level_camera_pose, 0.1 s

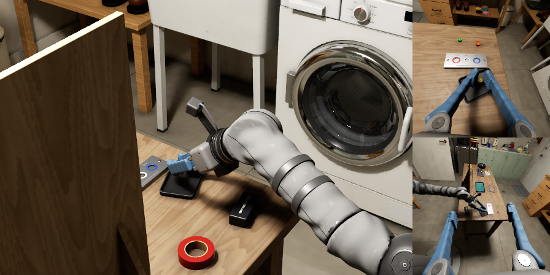R 179 418 1211, -63 47 -62, -77 -28 57, 124. L -71 790 1043, -55 63 55, 71 0 71, 13. Camera 833, -1 57 82, 100 2 0
R545605553437547438423472557124 L482697511445563555571500571013

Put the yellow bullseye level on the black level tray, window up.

L483699510445563555571500571012
